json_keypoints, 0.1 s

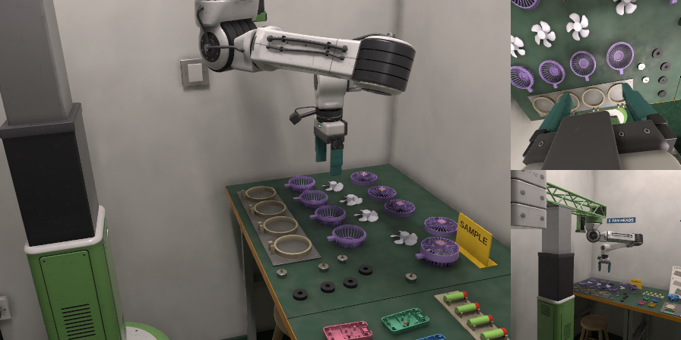R 580 20 197, 0 0 -100, 0 -100 0, 94. Base. Camera 128 -1095 672, 20 90 -38, 97 -24 -4
{"arm": {"points": [579.6, 19.7, 317.4, 579.5, 76.7, 197.4, 579.5, -37.3, 197.4]}, "base": [0.0, 0.0, 0.000]}

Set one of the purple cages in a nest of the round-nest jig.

{"arm": {"points": [580.1, 16.8, 313.6, 580.1, 73.8, 193.6, 580.1, -40.2, 193.6]}}
